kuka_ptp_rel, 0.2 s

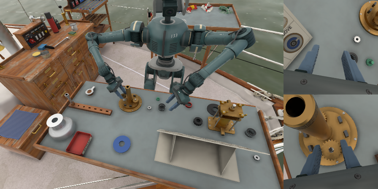R joints 97 66 -110 108 -69 54 -48, 443 -221 972, 9 49 -87, 98 -18 0, 39. L joints 124 37 -138 103 -46 27 -30, 515 106 1041, 26 -53 -81, -90 -44 0, 47. Torso joints 439. Base. Camera 1048 118 1724, -63 -21 -75, -26 96 -5

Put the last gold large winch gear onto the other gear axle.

R: PTP_REL {A1 0.06, A2 -0.16, A3 -0.31, A4 0.49, A5 -0.78, A6 -0.02, A7 0.61}
R: GRIP(33.2)
L: PTP_REL {A1 -1.88, A2 8.11, A3 4.39, A4 -1.40, A5 -6.92, A6 5.16, A7 3.41}
